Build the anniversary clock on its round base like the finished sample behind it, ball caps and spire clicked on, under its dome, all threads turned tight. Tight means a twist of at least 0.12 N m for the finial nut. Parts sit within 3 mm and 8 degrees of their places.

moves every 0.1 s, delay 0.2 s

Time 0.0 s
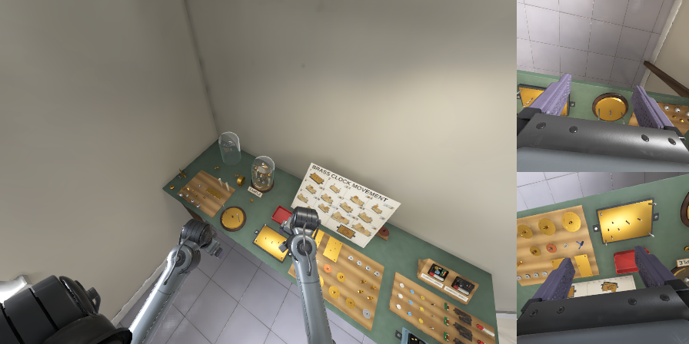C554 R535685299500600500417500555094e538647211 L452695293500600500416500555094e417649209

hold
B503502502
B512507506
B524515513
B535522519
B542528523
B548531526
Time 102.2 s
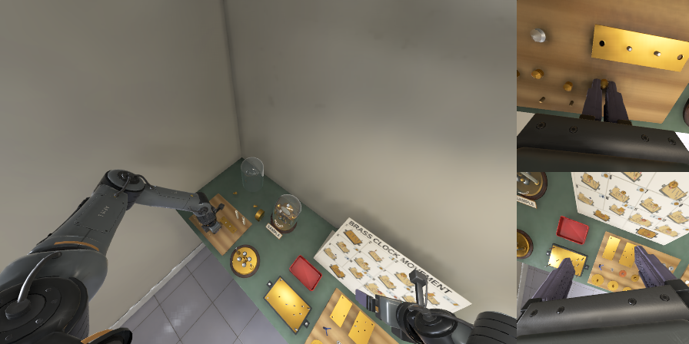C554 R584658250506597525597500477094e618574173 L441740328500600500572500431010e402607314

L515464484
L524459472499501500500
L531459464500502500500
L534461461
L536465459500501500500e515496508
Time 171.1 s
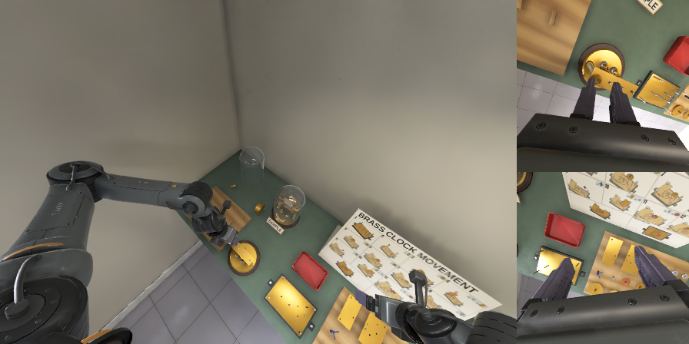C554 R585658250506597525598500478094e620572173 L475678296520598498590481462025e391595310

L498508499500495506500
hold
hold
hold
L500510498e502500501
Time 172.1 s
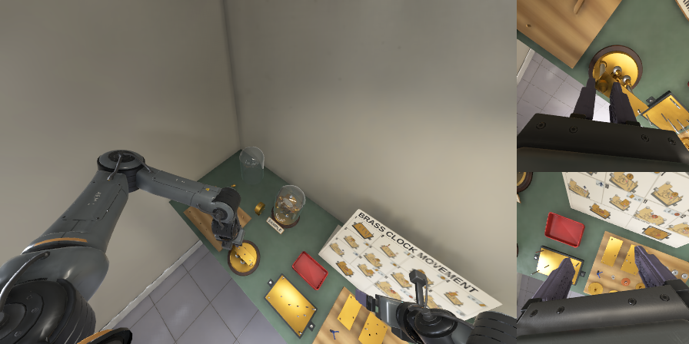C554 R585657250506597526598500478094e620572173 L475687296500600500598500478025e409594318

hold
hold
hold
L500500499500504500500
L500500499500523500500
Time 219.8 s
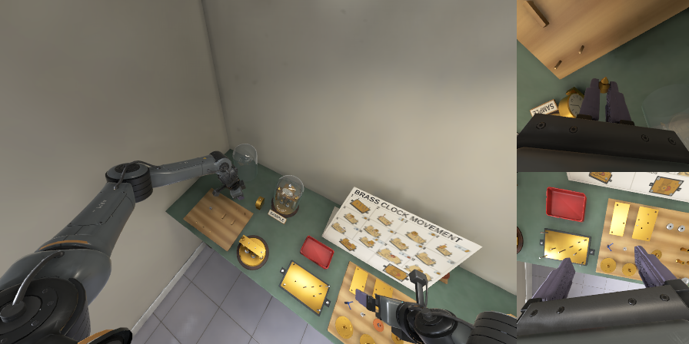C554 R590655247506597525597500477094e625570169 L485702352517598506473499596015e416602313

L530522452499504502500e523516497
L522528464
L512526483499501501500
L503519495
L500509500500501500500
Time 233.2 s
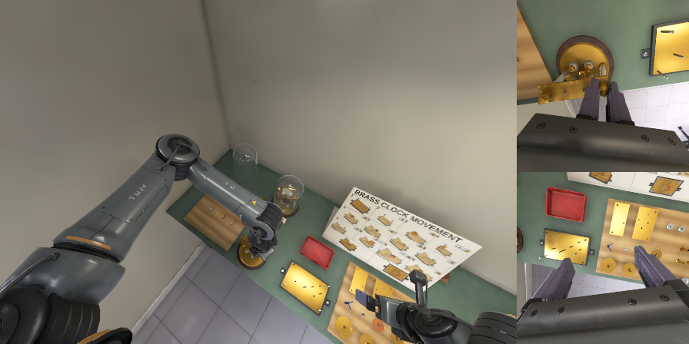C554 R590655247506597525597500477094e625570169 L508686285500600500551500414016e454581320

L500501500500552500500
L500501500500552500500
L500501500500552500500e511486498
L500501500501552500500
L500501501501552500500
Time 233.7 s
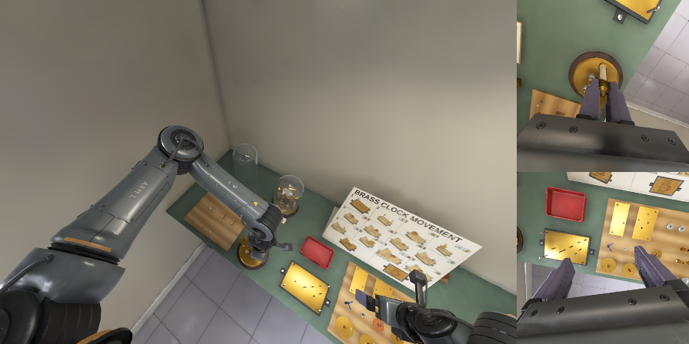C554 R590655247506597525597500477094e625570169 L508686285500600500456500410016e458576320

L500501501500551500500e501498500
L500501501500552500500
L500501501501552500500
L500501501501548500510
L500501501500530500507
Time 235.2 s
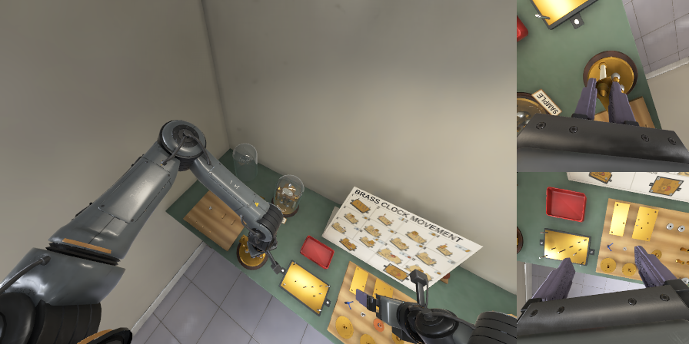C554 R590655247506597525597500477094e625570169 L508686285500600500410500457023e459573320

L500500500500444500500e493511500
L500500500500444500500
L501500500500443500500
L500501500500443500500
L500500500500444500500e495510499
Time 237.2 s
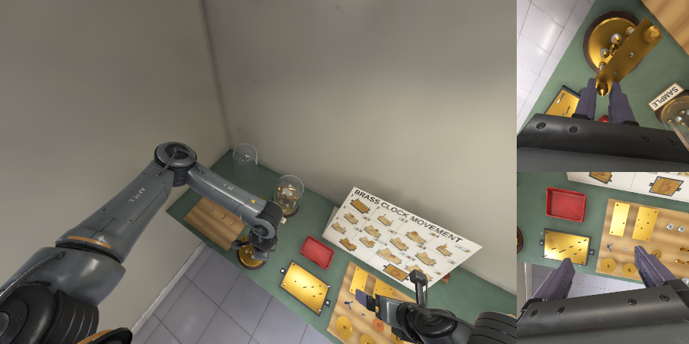C554 R590655247506597525597500477094e625570169 L508686285500600500500500600023e450589319

L500500500500447500500
L500501500500467500500
L500500500500488500500
hold
L500500500
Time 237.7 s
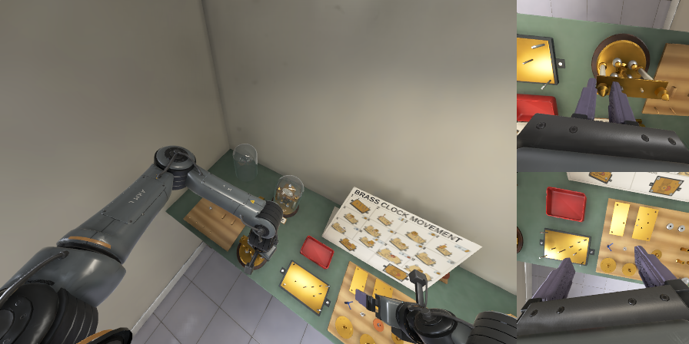C554 R590655247506597525597500477094e625570169 L508686285500600500421500561023e449591319

L500500500500501500477
hold
hold
hold
hold
hold
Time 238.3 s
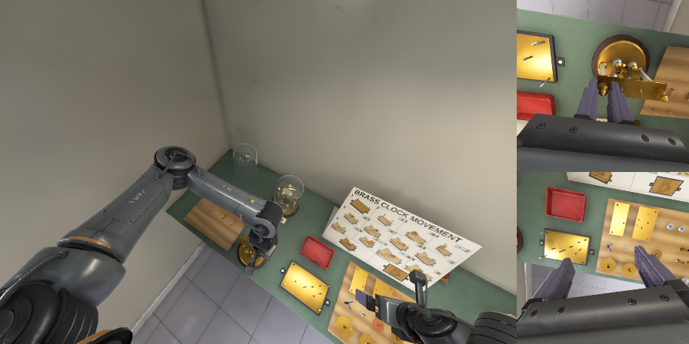C554 R590655247506597525597500477094e625570169 L508686285500600500420500560016e449592319

L500500500500504500500
L500501500500524500500e503493502
L500501500500545500500
L500501500500555500500
L500502500500557500500e506490501
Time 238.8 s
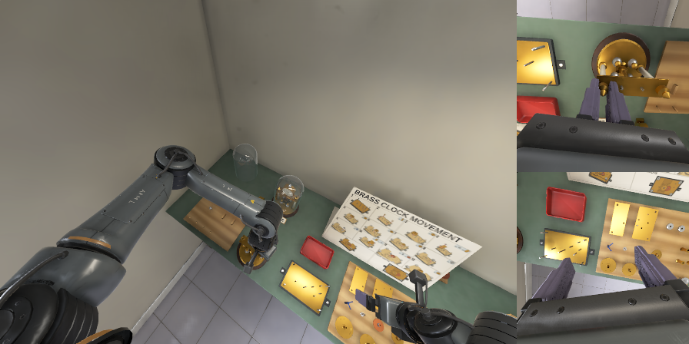C554 R590655247506597525597500477094e625570169 L508686285500600500430500571015e449590319

L500502500500557500500
L500502500500556500500e507488501
L500502500500557500500
L500502500500557500500
L500502500500557500500e509488500
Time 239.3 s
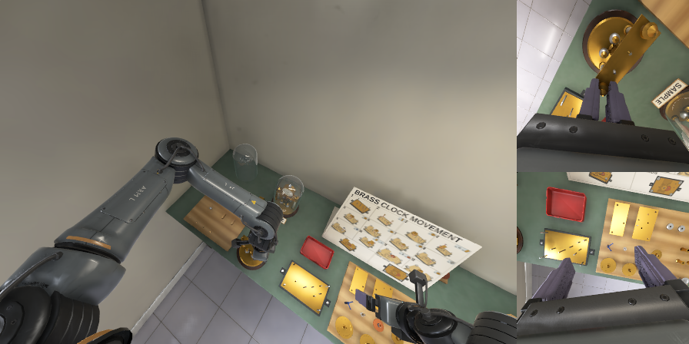C554 R590655247506597525597500477094e625570169 L508686285500600500527500596015e452584320

L500502501500557500500
L500502501500557500500
L500502501500557500500e510486499
L500502501500557500500
L500502501501557499500
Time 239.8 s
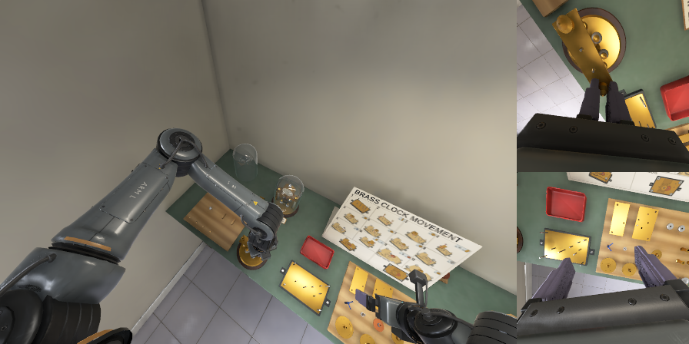C554 R590655247506597525597500477094e625570169 L508686285500600500598500522015e456578320

L501502501501557499500
L501502501500557500500e504497499
L501502501500557500500
L501502501500557500500e500502500
L501502500500557500500
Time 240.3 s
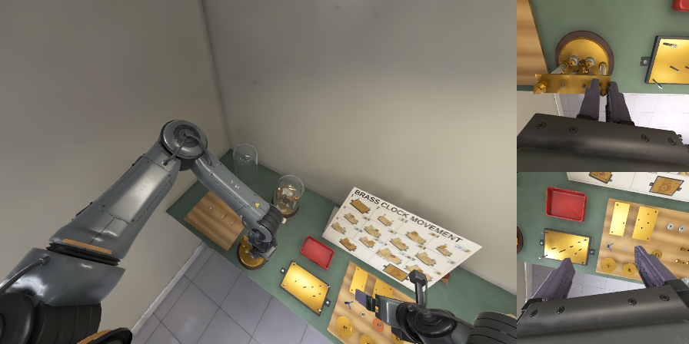C554 R590656247506597525597500477094e625570169 L508686285500600500566500425015e460572319

L501502500500557499500e499502500
L501502500500557499500
L501502500500557499500e498503500
L501502500500557500500
L501502500500557500500e499504500
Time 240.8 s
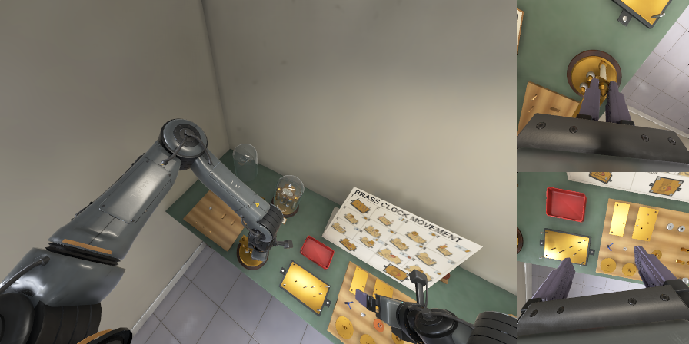C554 R590655247506597525597500477094e625570169 L508686285500600500465500406015e461571319

L501502500500557500500
L501502500500557500500
L501502500500558500500
L500502500500553500510
L500501500500533500507
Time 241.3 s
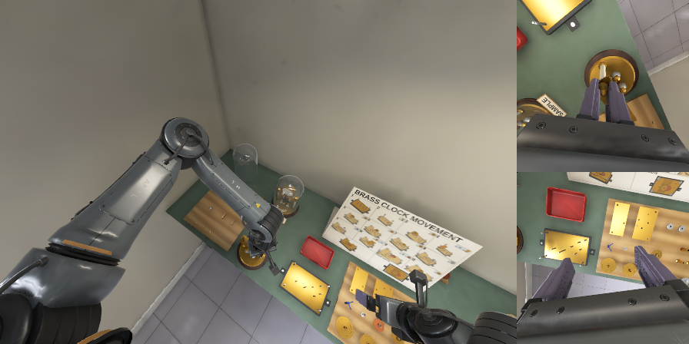C554 R590655247506597525597500477094e625570169 L508686285500600500401500486015e462569319

L500501500500512500500
hold
hold
hold
L501500500500496500500
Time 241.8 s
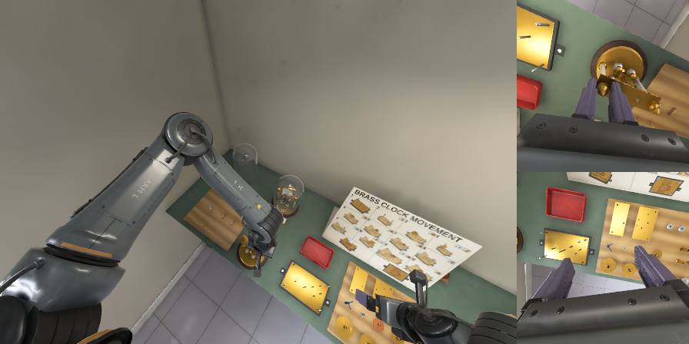C554 R590655247506597525597500477094e625570169 L508686285500600500407500537022e465566318

L501500500500476500500
L500500500500455500500
L499500500500445500500
L500499500500443500500
L500499500500443500500
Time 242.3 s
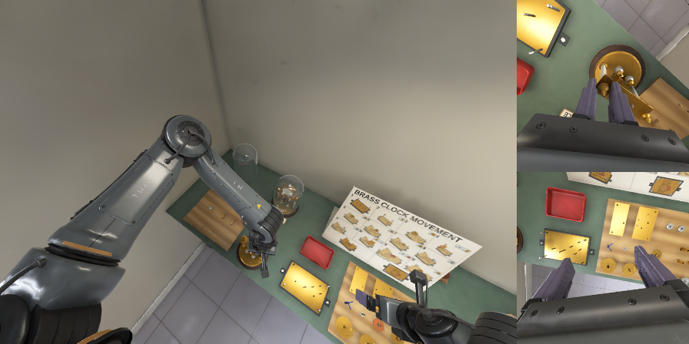C554 R590655247506597525597500477094e625570169 L508686285500600500400500503022e463569319

L500499500500443500500
L500500500500443500500
L500500500500444500500e493512500
L500500500500444500500
L500500500501443500500
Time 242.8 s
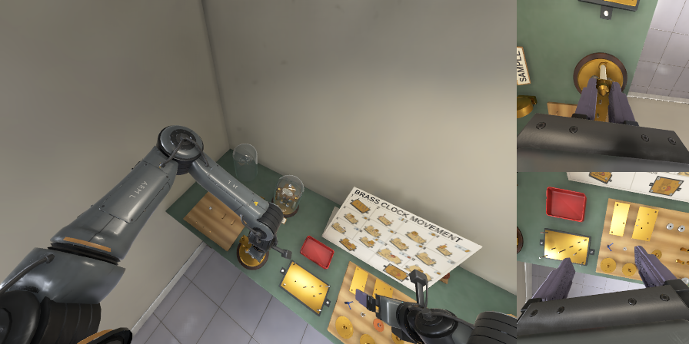C554 R590655247506597525597500477094e625570169 L508686285500600500442500419022e457577320

L500501500500443500500
L500500500500443500500e493510500
L500500500500443500500
L500500499500443500500
L500500500500443500500
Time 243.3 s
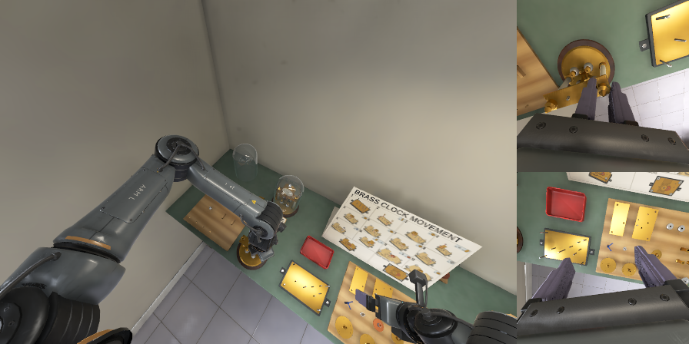C554 R590655247506597525597500477094e625570169 L508686285500600500553500415022e452584320

L500500501500443500500e495508499
L500501500500443500500
L500500500500443500500e502498500
L500500499500443500500
L501500501500443500500e502499500
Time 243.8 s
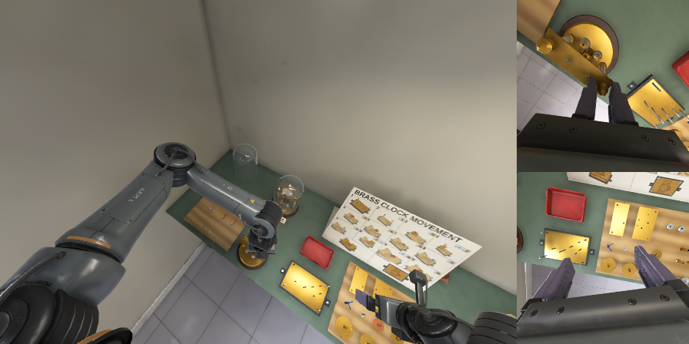C554 R590655247506597525597500477094e625570169 L508686285500600500600500506022e449589319

L499501500499443500500e501498500
L500500500500444500500
L500500500500444500500e500500500
L500500499500443500500e502499500
L500499500500443500500
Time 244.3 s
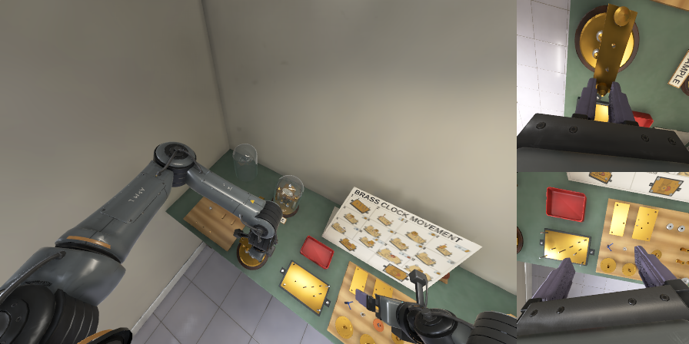C554 R590655247506597526597500477094e625570169 L508686285500600500542500591022e450589319

L500500500499443500500e496508498
L500500500499443500500
L500500501500447500500
L500501500500467500500
hold
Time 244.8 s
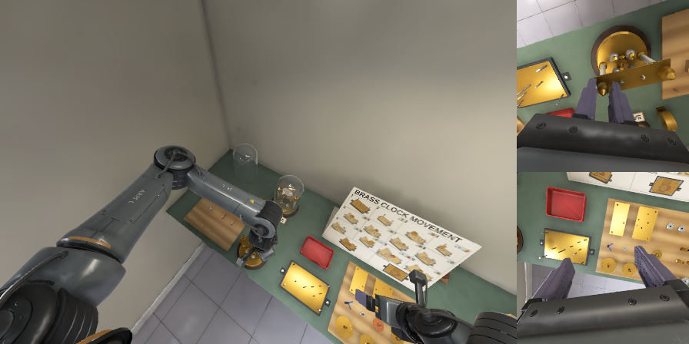C554 R590655247506597525597500477094e625570169 L508686285500600500440500580022e448592319

hold
L500500500500500500500
hold
hold
L500500500500500500478
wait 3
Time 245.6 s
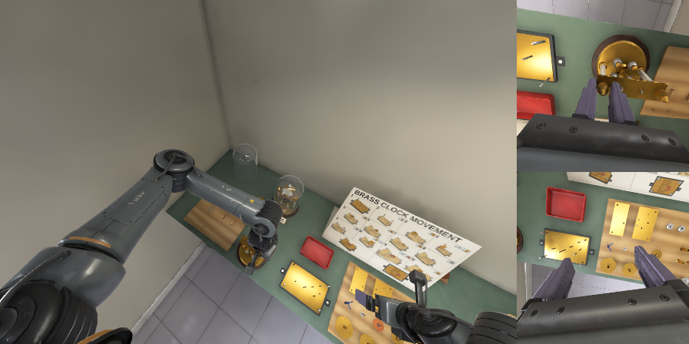C554 R590656247506597525597500477094e625570169 L508687285500600500419500559022e448594318

hold
hold
L500500500500504500500
L500500500500524500500e503493502
L500500500500545500500
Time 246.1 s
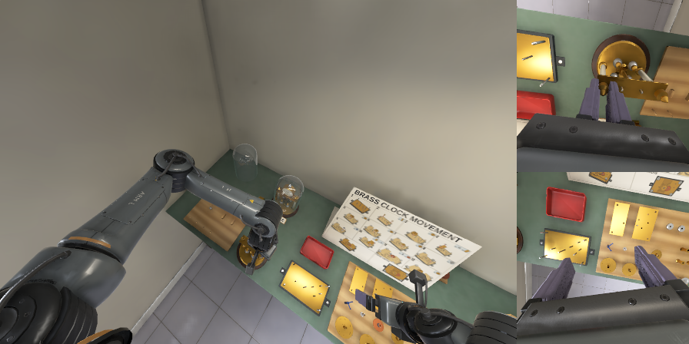C554 R590656247506597525597500477094e625570169 L508687285500600500420500560016e448594318

L500501500500555500500
L500501500500556500500e506489502
L500501500500556500500
L500501500500556500500
L500501500500556500500
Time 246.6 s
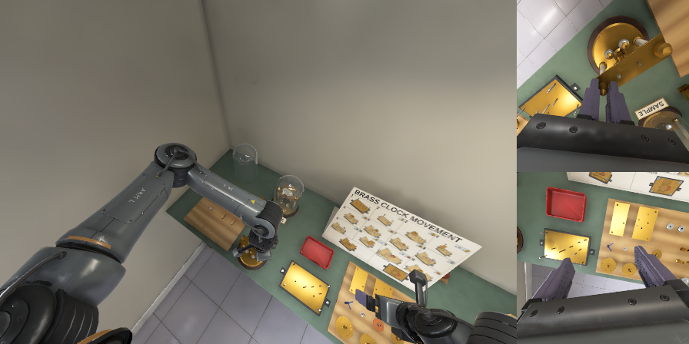C554 R590655247506597525597500477094e625570169 L508686285500600500495500600016e450589319

L500501501500556500500e507489501
L500501501500557500500
L500501501500556500500e508486501
L500501501501556500500
L500501501501556500500
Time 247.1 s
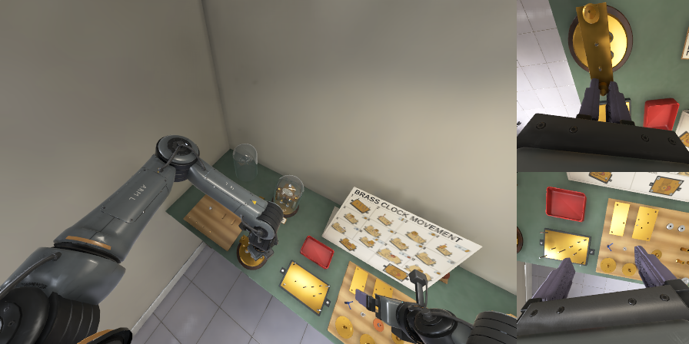C554 R590655247506597525597500477094e625570169 L508686285500600500585500553016e453583320

L500501501500556500500e507489500
L500501501500557500500
L501501501500557499500e509486499
L501501501500556499500
L501501501500556499500
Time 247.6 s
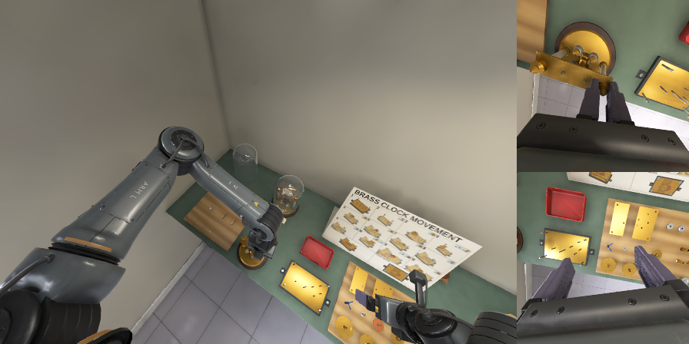C554 R590655247506597525597500477094e625570169 L508686285500600500587500451016e457577320

L501501501500556500500e504496499
L501501501501556500500
L501501501500557499500e500501499
L501501500500557499500
Re500500499 L501501500500556499500e500501500
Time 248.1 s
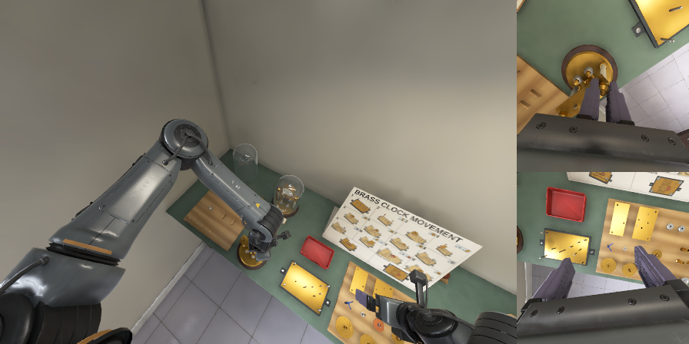C554 R590655247506597525597500477094e625570169 L508686285499600500500500400015e461571319

L501501500500556500500e501502499
L501501500500556500500e499503500
L501501500500556500500e501502499
L501501500500557500500
L501501500500557500500
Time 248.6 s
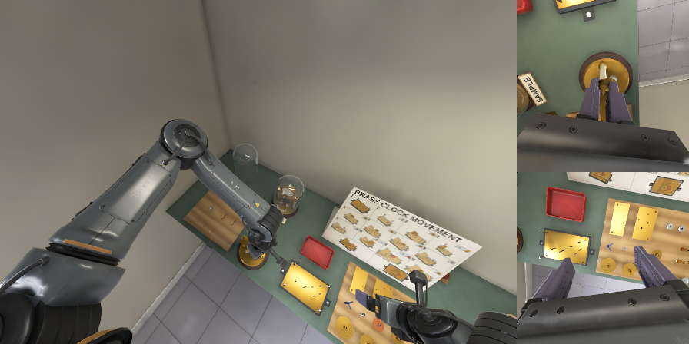C554 R590655247506597525597500477094e625570169 L508686285500600500412500452015e461571319

L501501499500552500510
L500501500500533500507
hold
hold
L500500499500496500500
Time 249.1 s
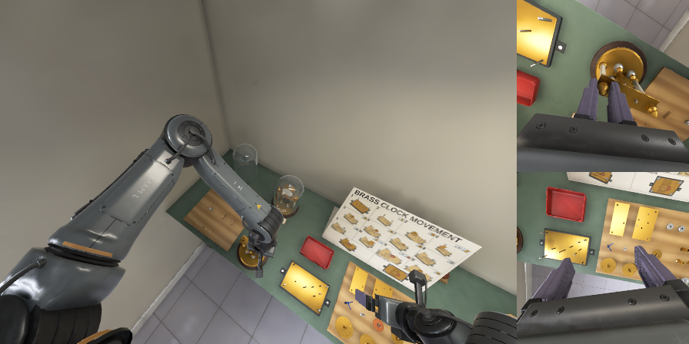C554 R590656247506597525597500477094e625571169 L508687285500600500405500532025e464567318

L500499499500476500500
L500499500500455500500
L500499501500446500500
L500500500500444500500
L500500500500443500500e491512502
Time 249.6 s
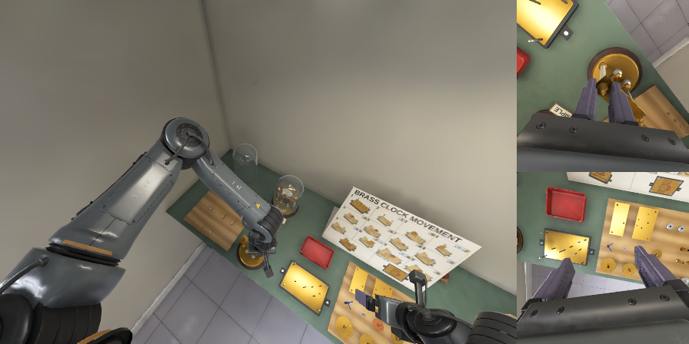C554 R590656247506597525597500477094e625571169 L508687285500600500401500487022e462570319

L500499500500444500500
L500499500500444500500
L500500500500444500500
L500501500500444500500
L500500500500443500500e494512499
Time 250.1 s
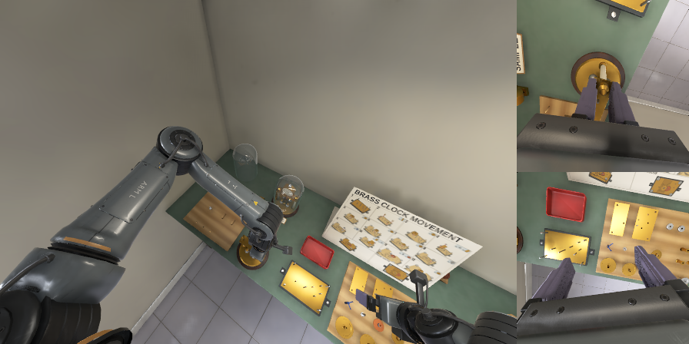C554 R590655247506597525597500477094e625570169 L508686285500600500463500407022e457577320

L500500500500444500500
L500500500500444500500
L500500500500444500500
L500500500500444500500e496508499
L500500500500443501500
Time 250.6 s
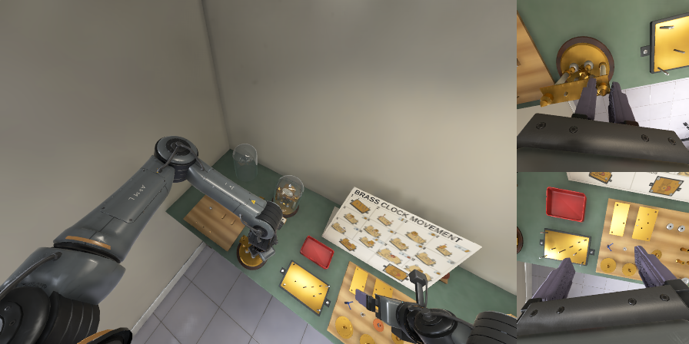C554 R590655247506597525597500477094e625571169 L508686285500600500564500423022e452584320

L500500500500443500500
L500501500500444500500e497506499
L500500500500444500500e502498500
L501500500500444500500
L500500500500444500500e501502499
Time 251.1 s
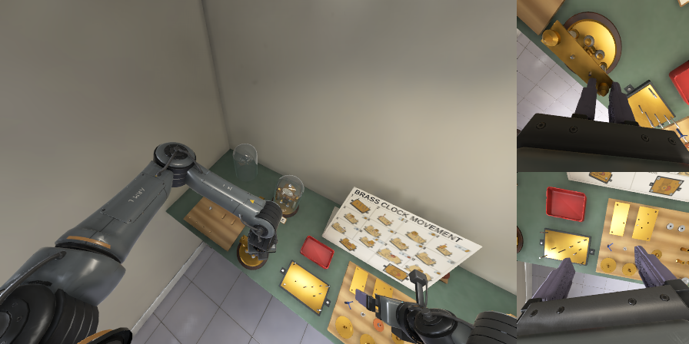C554 R590655247506597525597500477094e625570169 L508686285500600500598500518022e450589319

L499500500500444501500e502499500
L501499500500444500500e500501500
L500500500500443500500e501497501
L499501499500443500500e502498500
L500500500500444500500
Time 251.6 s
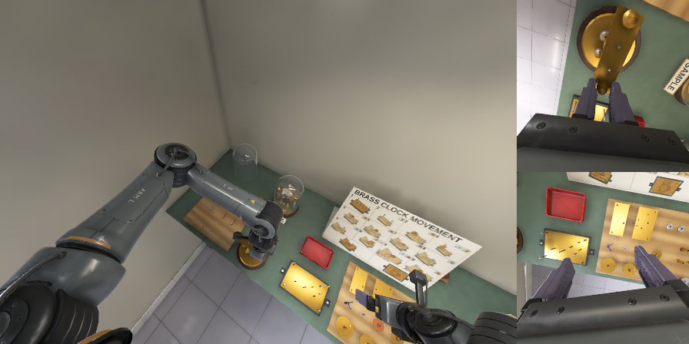C554 R590655247506597525597500477094e625570169 L508686285500600500532500595022e450589319

L500500500500444500500e499501500
L500500500500444500500e500498501
L501500500500447500500
L500500500500467500500
L499500500500489500500
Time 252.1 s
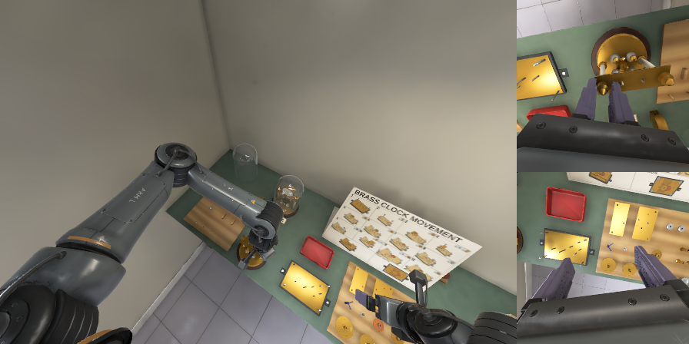C554 R590655247506597525597500477094e625571169 L508686285500600500433500574022e450589319

hold
hold
L501500500500500500477
hold
hold
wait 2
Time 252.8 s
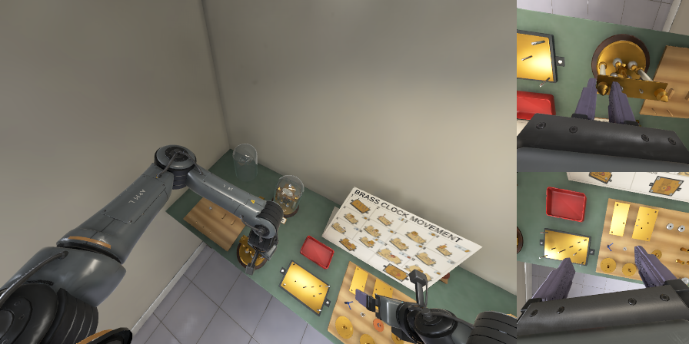C554 R590655247506597525597500477094e625570169 L508686285500600500420500560022e449591319

hold
L500500500500504499500
L500500500500524500500e503494501
L500501500500545500500
L500501500500555500500e506488502
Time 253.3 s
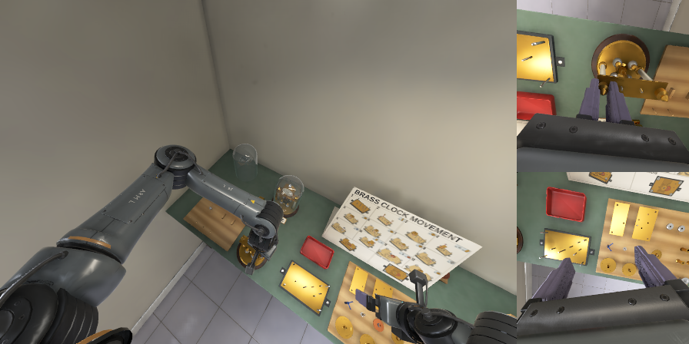C554 R590655247506597525597500477094e625570169 L508686285500600500421500561016e449591319

L500501500500557500500
L500502500500557500500
L499502500500556500500e506489501
L499502500500556500500
L499502501501557500500
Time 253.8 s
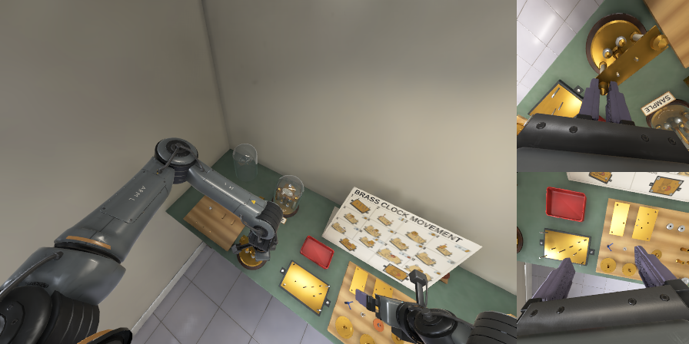C554 R590655247506597525597500477094e625570169 L508686285500600500507500600016e452585320

L500502501501557500500e510486500
L500502501501557500500
L500502501501557500500
L500502501501557500500
L500502501500557500500e511486498
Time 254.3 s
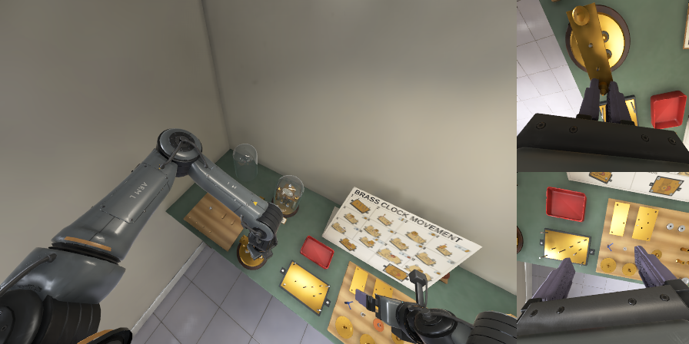C554 R590655247506597525597500477094e625571169 L508686285500600500591500542016e456578320

L500502501500557500500
L501502501501556500500e504495500
L501501501501556500500
L501501501500557500500e499501501
L501501501500557500500
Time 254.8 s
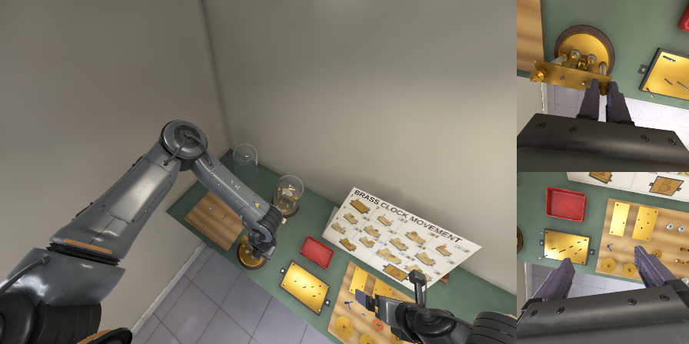C554 R590656247506597525597500477094e625571169 L508687285500600499586500449016e460572319

L501501500500557499500
L500501500500557500500e500500500
Re500499500 L500501500500557500500e496507501
L500501500500557500500e497504501
L500501500500557500500e499502500
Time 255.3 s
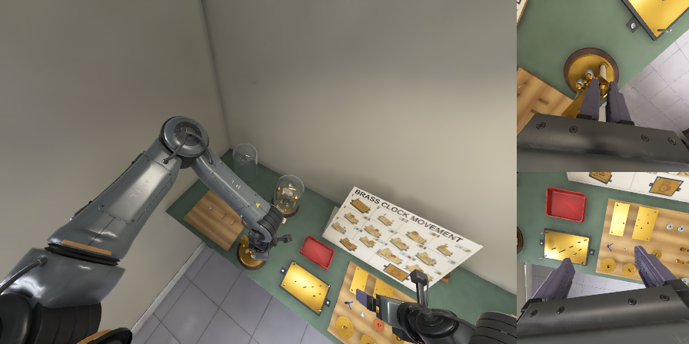C554 R591655247506597525597500477094e625570169 L508686285500600500485500401015e461570319

L500501500500557500500e499500501
L500501500500556500500
L500501500500557500500
L500501500500557500500
L500501500500553500510
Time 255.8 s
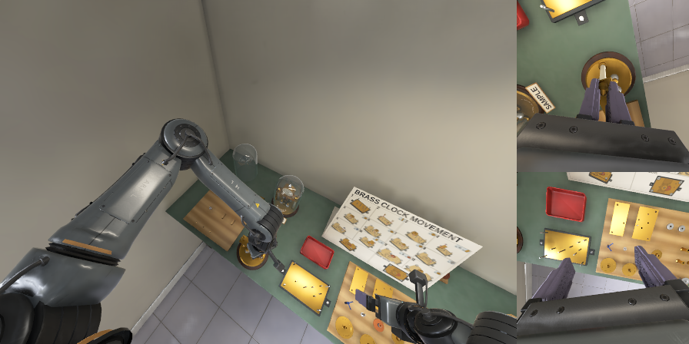C554 R590655247506597525597500477094e625570169 L508686285500600500406500466015e461570319

L500501500500533500507
hold
hold
L500501500500500500500
hold
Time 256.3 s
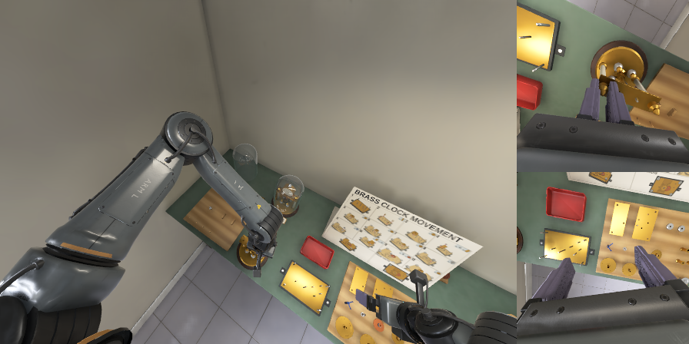C554 R590655247506597525597500477094e625570169 L508686285500600500407500537015e465565318

L500500500500496500500
L500500500500476500500
L500499500500455500500
L500499500500445500500
L500499500500443500500
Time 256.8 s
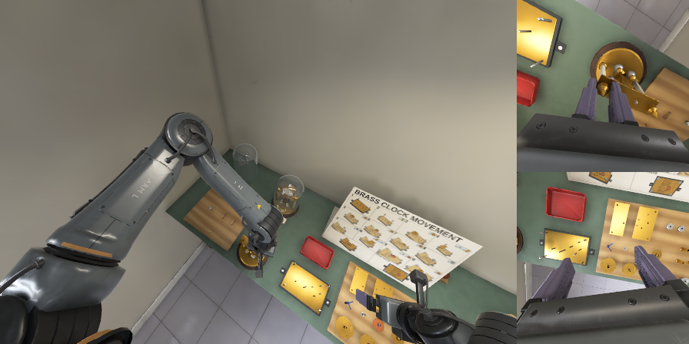C554 R590655247506597525597500477094e625570169 L508686285500600500405500530022e464567318

L501499500500443500500e492510502
L501499500500443500500
L500500500500443500500
L499501500500443500500
L500500500500443500500
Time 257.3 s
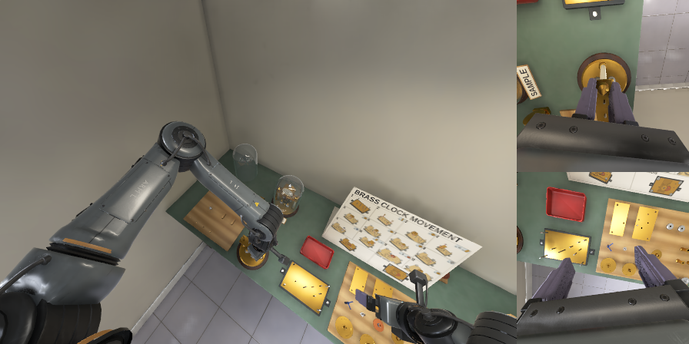C554 R590655247506597525597500477094e625570169 L508686285500600500433500426022e459574320

L500500500500443500500
L500500500500444500500e495511499
L500500500500444500500
L501500500500443500500
L500500500500443500500
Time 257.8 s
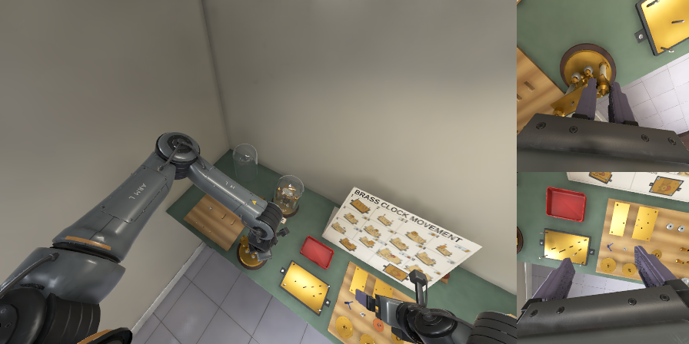C554 R590655247506597525597500477094e625570169 L508686285500600500533500406022e454582320

L500500500500444500500e496511498
L500501500500443501500
L500500500500443500500
L500500500500443500500e498502500
L499500500500443500500e501496501
